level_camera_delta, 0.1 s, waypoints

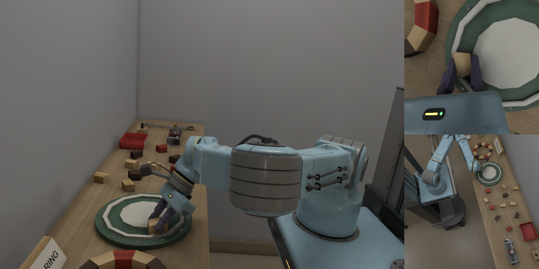R -80 423 668, -53 79 -31, -51 0 86, 27. Camera 1315, 2 29 96, 100 -8 0

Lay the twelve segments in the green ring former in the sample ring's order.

R500504500500501500491
